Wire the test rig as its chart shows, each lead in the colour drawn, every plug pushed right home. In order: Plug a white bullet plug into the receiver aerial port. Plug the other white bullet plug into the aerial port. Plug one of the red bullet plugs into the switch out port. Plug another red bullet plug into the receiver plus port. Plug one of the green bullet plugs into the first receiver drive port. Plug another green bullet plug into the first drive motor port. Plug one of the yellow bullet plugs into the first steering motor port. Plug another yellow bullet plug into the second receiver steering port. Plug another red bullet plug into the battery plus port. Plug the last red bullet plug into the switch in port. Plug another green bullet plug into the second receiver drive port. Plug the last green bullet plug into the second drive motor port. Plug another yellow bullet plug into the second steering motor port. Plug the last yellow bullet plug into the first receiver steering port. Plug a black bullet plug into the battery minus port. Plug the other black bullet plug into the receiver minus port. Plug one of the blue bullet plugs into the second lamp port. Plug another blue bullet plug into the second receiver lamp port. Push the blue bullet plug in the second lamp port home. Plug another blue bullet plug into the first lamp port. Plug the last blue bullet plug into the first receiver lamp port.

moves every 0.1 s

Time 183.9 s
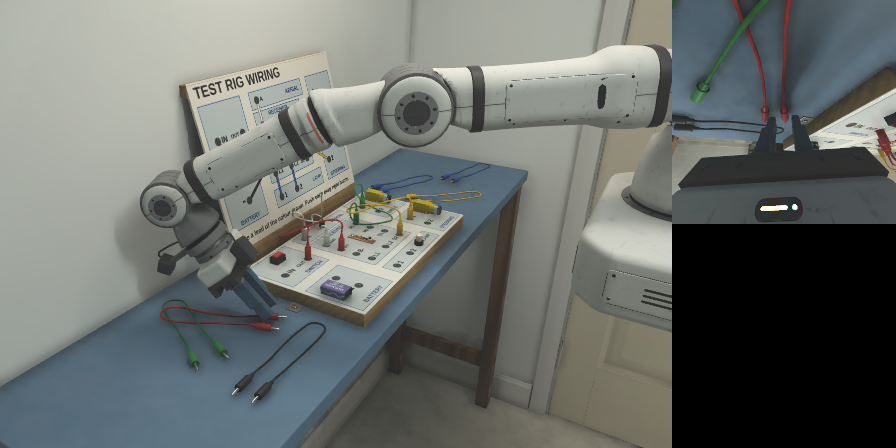C525 R471626438559581496506500600021e523544438

R500509500
R500505500
hold
hold
hold
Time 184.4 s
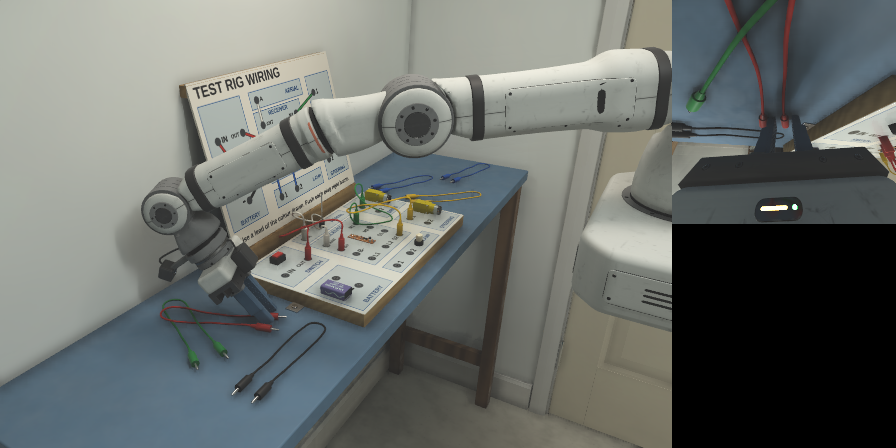C525 R471628438559581496506500600021e523547438

hold
R500501500500500500479
hold
hold
hold
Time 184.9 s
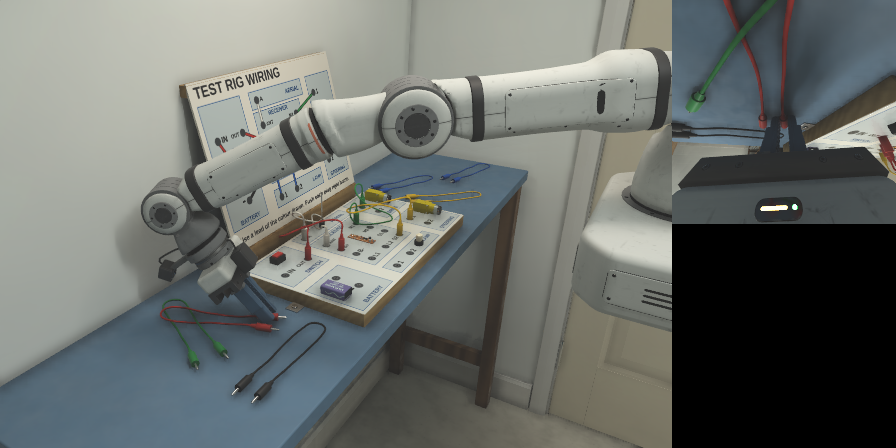C525 R471628438559581497506500600011e523547438

R501500499
R501497499
R501493499
R500484500
R499476501
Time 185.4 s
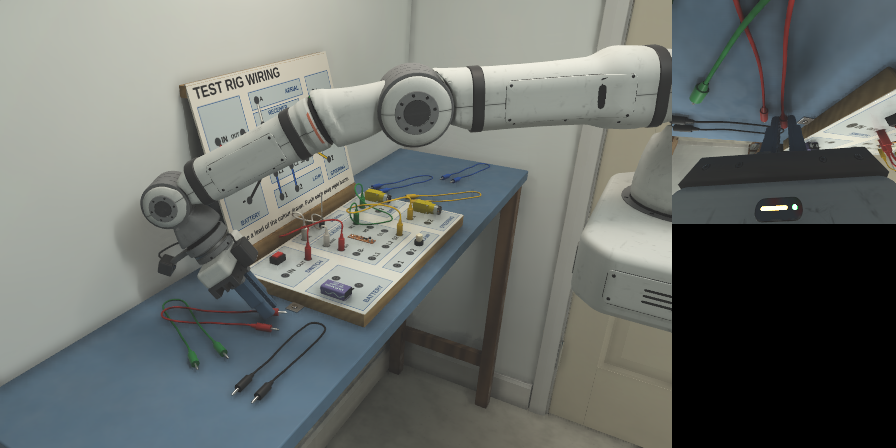C525 R471624438559581496506500600010e523543438

R500472501
R500473500
R500482500
hold
hold
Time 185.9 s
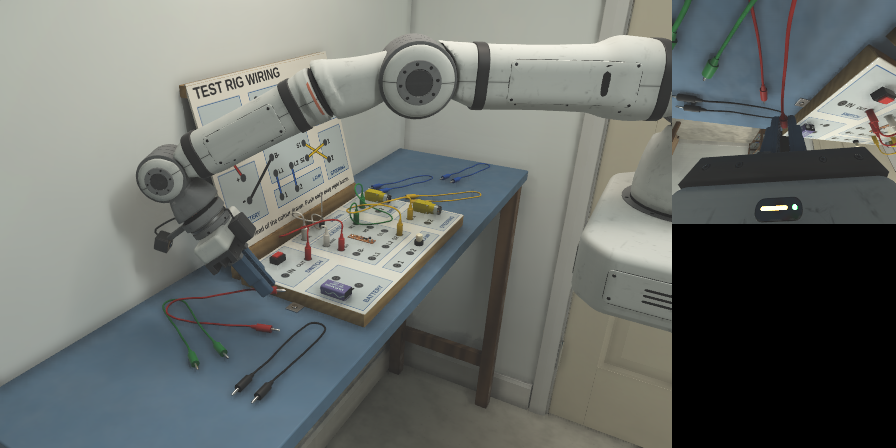C525 R471615438559581496506500600010e523533438

hold
hold
hold
hold
R498489500500500502500
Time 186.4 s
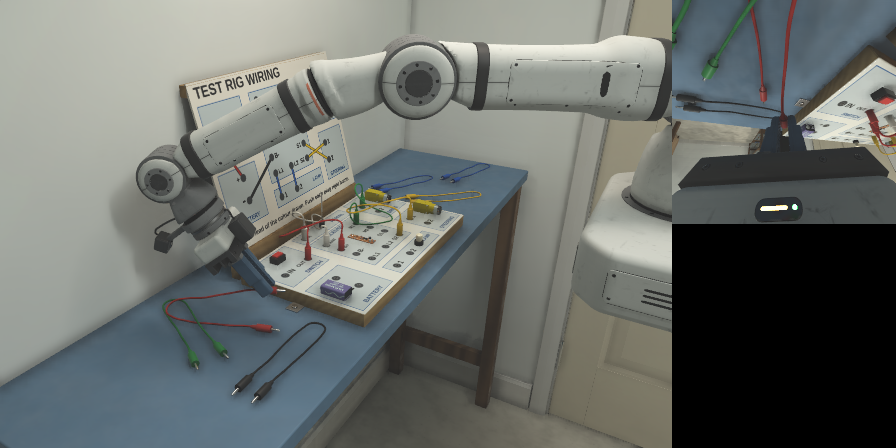C525 R471616438559581496506500600010e523534438

R494475500500500503500
R490458500500500506500
R488450500501500509500
R486443500501500512500
R486442499501500513500
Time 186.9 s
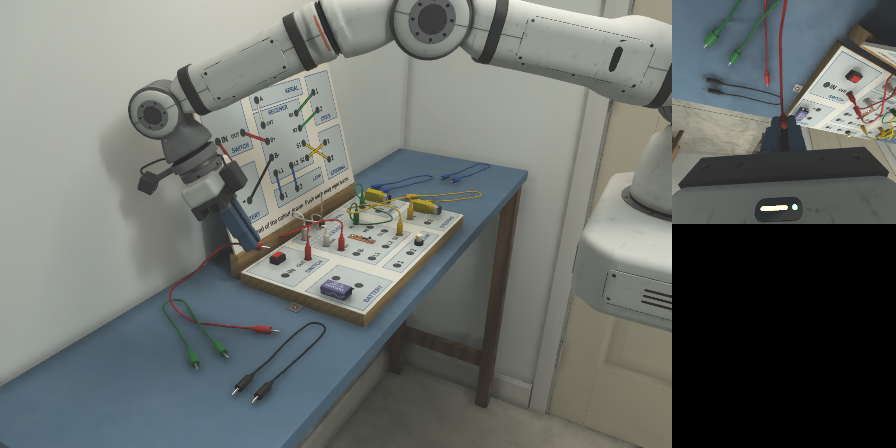C525 R466593438547588497506500600010e526515438

R485442500501500514500
R485443500501500514500
R485442500501500515500
R485442500501500516500
R484442500501499517500
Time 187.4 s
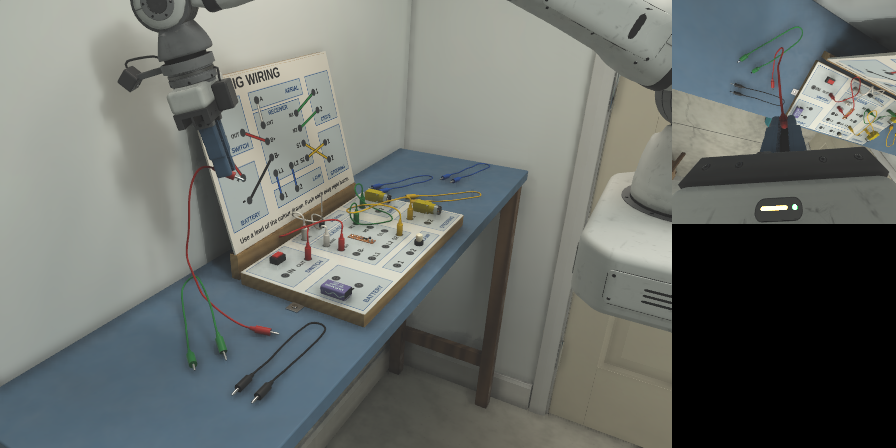C525 R458565438522597499506499600010e535491438

R483443500501499518500
R482442500501500518500
R481442500501500519500
R481442500500500519500
R481443500500500518500
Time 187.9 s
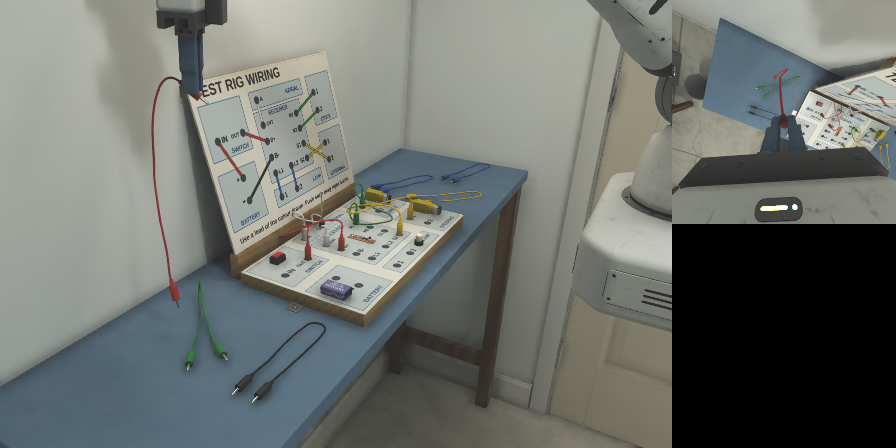C525 R449536439491600501506499600010e546475437

R483448500500500515500
R485457500500500513500
R488468500500500509500
R492478500500500506500
R496489500500500503500
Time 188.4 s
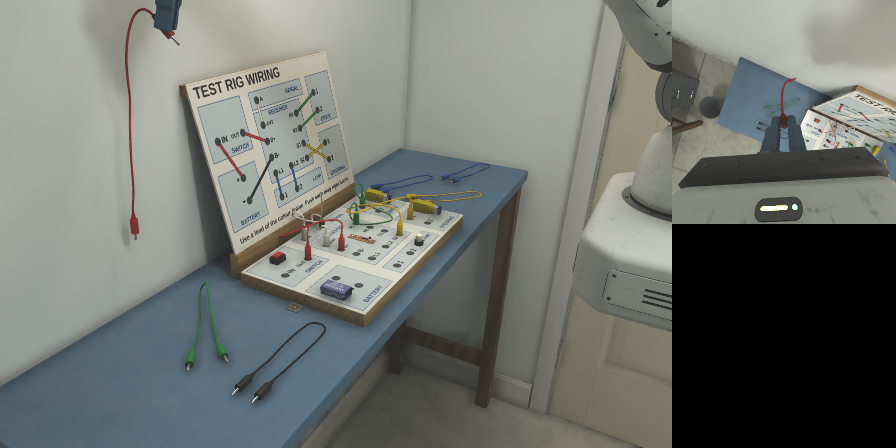C525 R442518439474597501506500600010e550470437

R498496500
hold
hold
hold
hold
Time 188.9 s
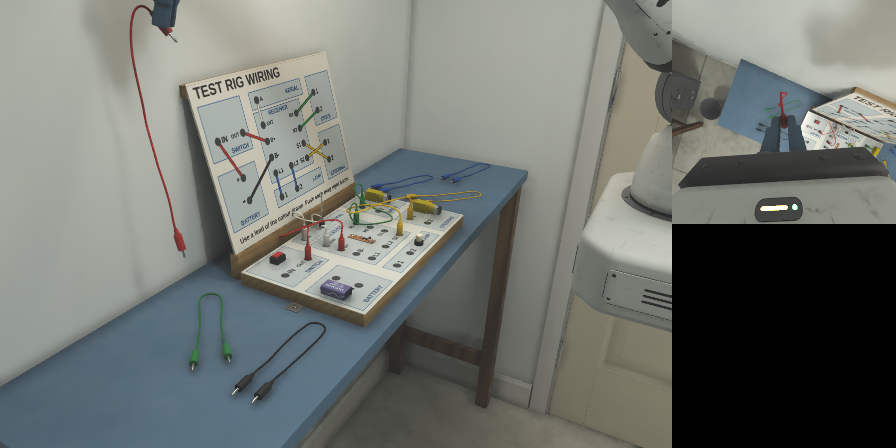C525 R442518439474596501506500600010e550469437

hold
hold
hold
hold
hold
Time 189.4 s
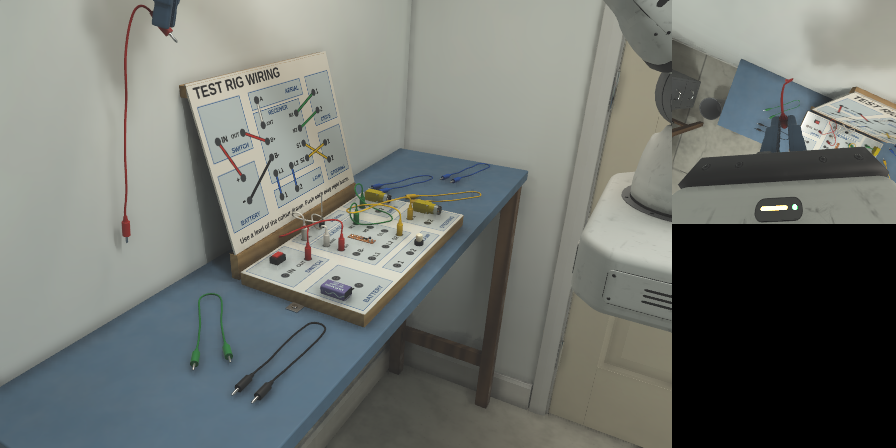C525 R442518439474596501506500600010e550469437

hold
hold
hold
hold
hold
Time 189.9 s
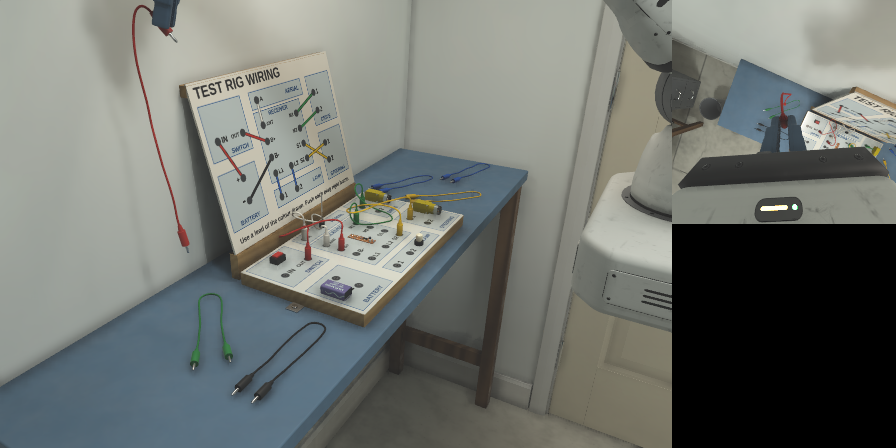C525 R442518439474596501506500600010e550469437

hold
hold
hold
hold
hold
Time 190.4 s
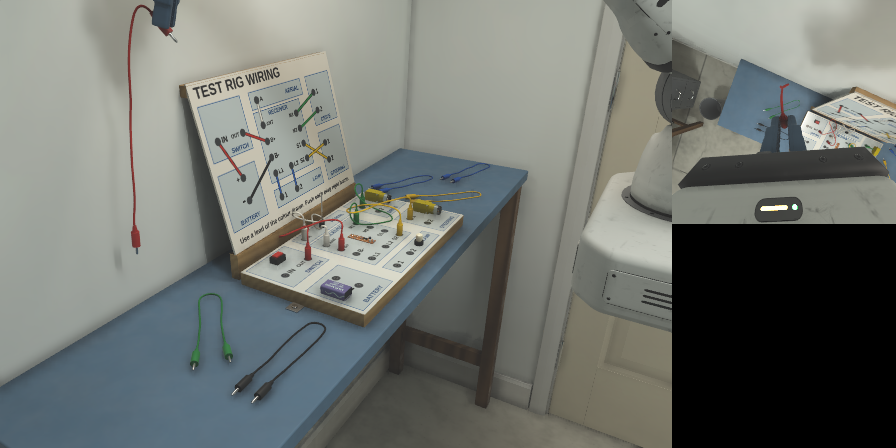C525 R442518439474596501506500600010e550469437

hold
hold
hold
hold
hold
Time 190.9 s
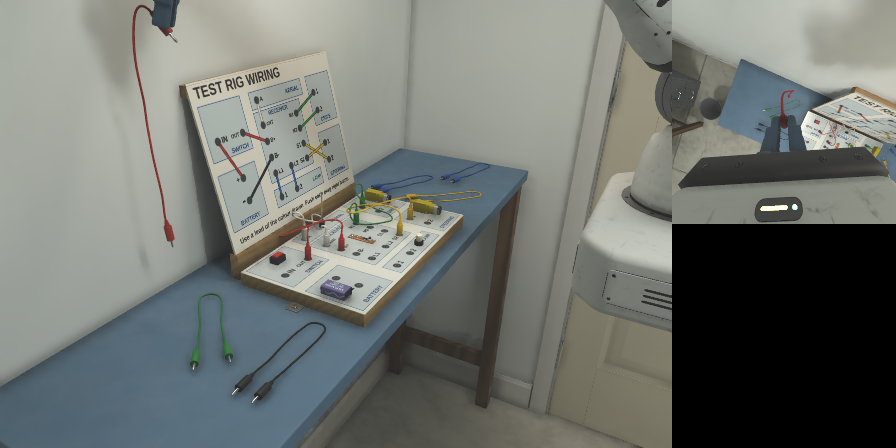C525 R442518439474596501506500600010e550469437

hold
hold
hold
hold
hold
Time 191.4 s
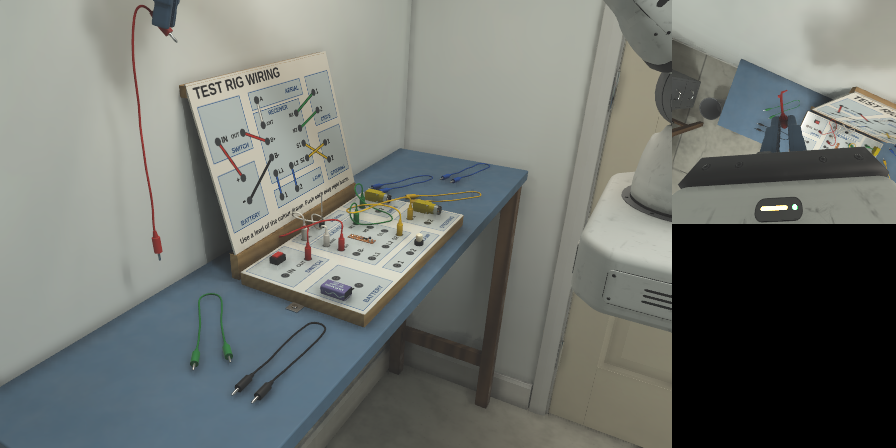C525 R442518439474596501506500600010e550469437

hold
hold
hold
hold
hold
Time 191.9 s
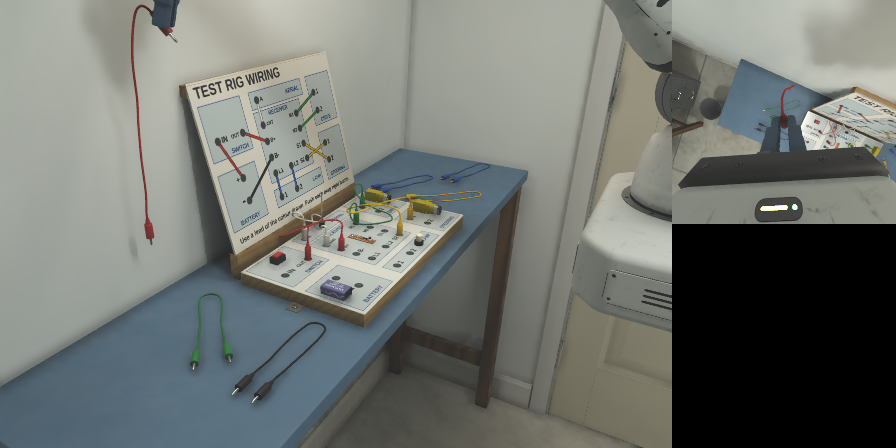C525 R442518439474596501506500600010e550469437

hold
hold
hold
hold
hold
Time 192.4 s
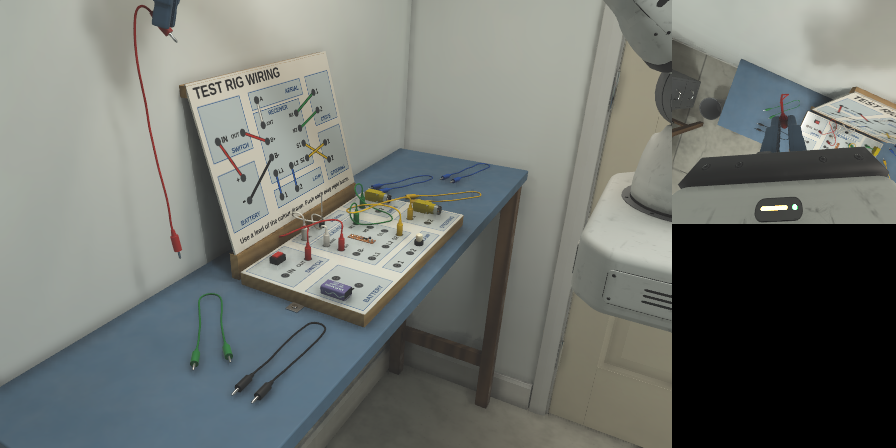C525 R442518439474596501506500600010e550469437

hold
hold
hold
hold
hold
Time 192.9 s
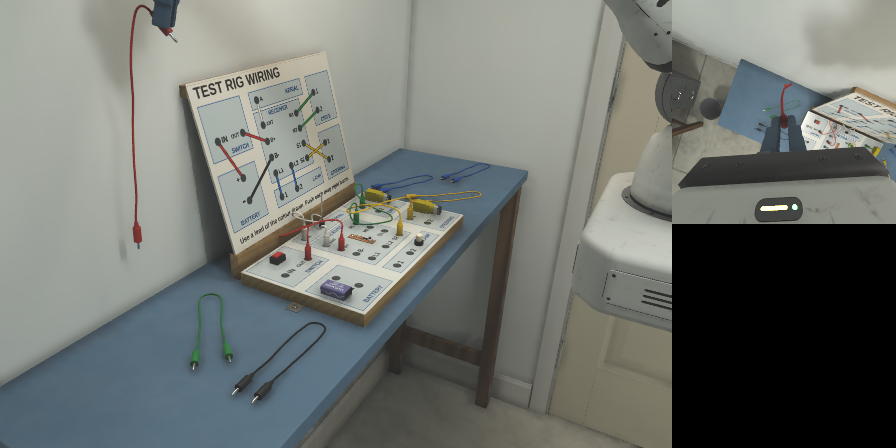C525 R442518439474596501506500600010e550469437

hold
hold
hold
hold
hold
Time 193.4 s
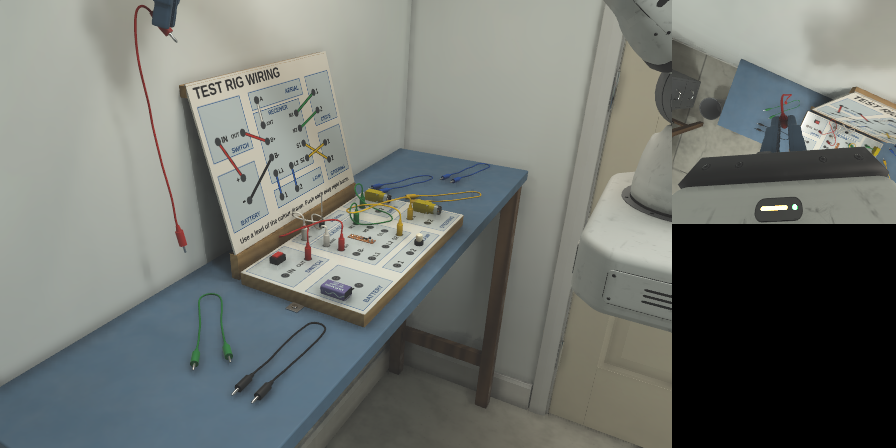C525 R442518439474596501506500600010e550469437

hold
hold
hold
hold
hold
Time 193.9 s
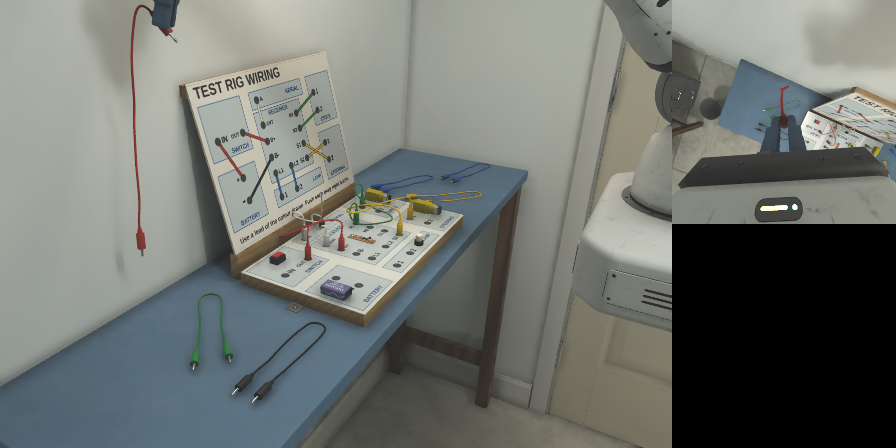C525 R442518439474596501506500600010e550469437

hold
hold
hold
hold
hold
